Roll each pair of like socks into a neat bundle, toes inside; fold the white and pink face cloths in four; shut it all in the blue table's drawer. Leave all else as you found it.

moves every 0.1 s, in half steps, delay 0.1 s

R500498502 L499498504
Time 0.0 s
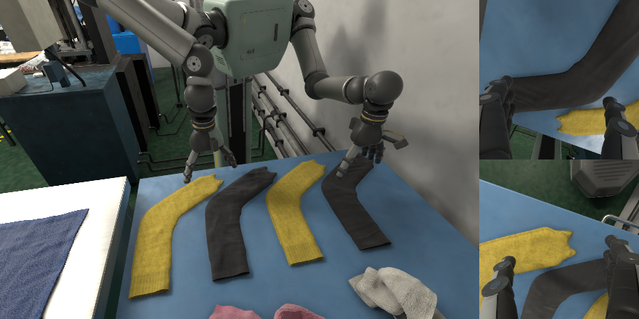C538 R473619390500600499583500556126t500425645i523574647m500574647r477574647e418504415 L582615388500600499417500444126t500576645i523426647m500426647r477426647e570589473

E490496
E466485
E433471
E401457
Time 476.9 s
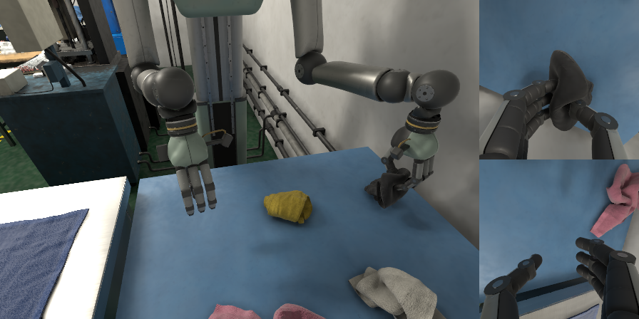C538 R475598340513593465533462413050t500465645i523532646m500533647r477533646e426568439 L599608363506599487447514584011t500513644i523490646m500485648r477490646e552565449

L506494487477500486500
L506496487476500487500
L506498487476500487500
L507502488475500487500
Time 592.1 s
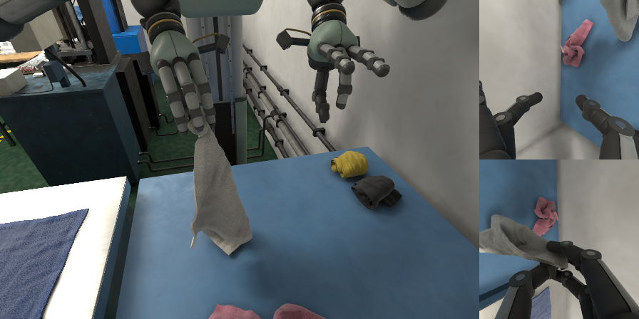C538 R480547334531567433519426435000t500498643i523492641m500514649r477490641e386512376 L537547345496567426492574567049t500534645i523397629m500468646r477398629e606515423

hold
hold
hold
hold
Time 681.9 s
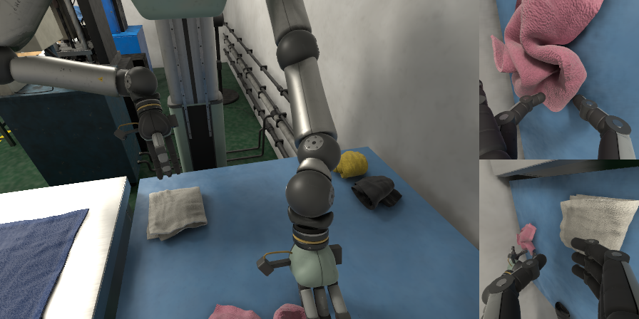C538 R452598365529571436476570567036t500472645i523526647m500526647r477526647e355540396 L529625292505588453489547588040t500530645i523397629m500472647r477398629e532541403

L499498504
L498496506
L500496506
hold
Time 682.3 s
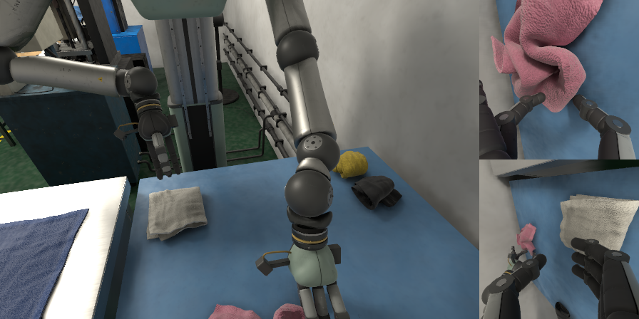C538 R452598365529571436476570567036t500472645i523526647m500526647r477526647e355540396 L528625293506588454489547588040t500530645i523397629m500472647r477398629e532541404

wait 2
L499498502t500496500m500503500
L499500502t500495500m500505500
L499500502498500499500t500495500
L501500502t500495500m500505500
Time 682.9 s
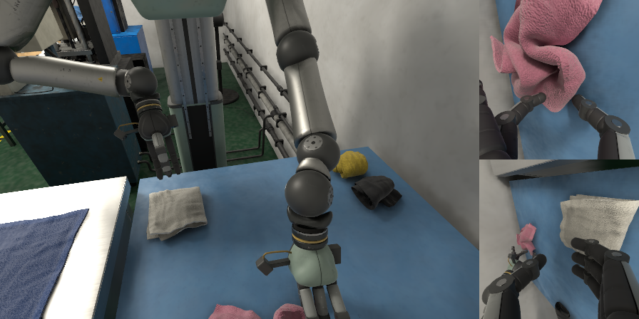C538 R452598365529571436476570567036t500472645i523526647m500526647r477526647e355540396 L528625293506588453489547588034t500527645i523397629m500475646r477398629e532541404

L501500502t500495500m500505500
L500500500t500495500m500505500
L500502500t500495500m500505500
L499500502498500499500t500495500m500505500
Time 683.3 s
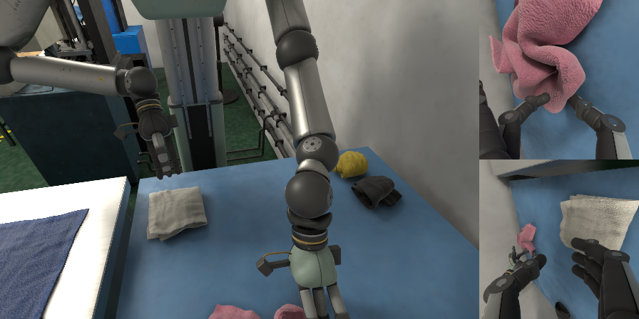C538 R452598365529571436476570567036t500472645i523526647m500526647r477526647e355540396 L529626292506588453489547587024t500522645i523397629m500481646r477398629e531540403

L499500502t500495500m500505500
L501500502t500495500m500505500
L501500502498500499500t500495500m500505500
L501500502t500495500m500505500
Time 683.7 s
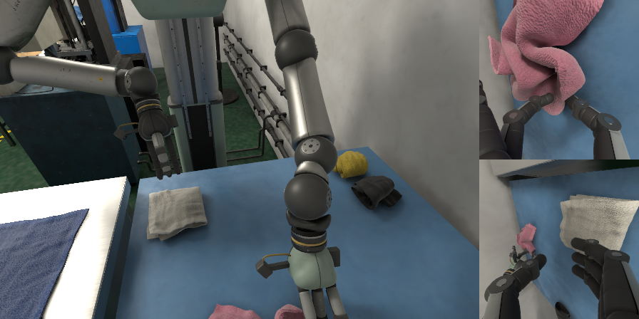C538 R452598365529571436476570567036t500472645i523526647m500526647r477526647e355540396 L529627292506588452489548587013t500516645i523397629m500486647r477398629e531540403

L499500502498500499500t500495500m500505500
L500500500496500501500t500495500m500505500
Lt500495500m500506500
Lt500495500m500507499
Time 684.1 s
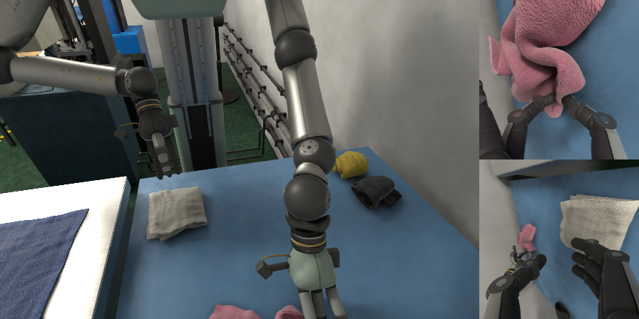C538 R452598365529571436476570567036t500472645i523526647m500526647r477526647e355540396 L529627292506587450489550586005t500512645i523397629m500489647r477398629e531541403

Lt500494500m500508499
Lt500497499m500505498
Lt500488494i500503502m500519491r500501502
Lt500479489i500506505m500532482r500504503
Lt500473485i500506505m500540474r500506505
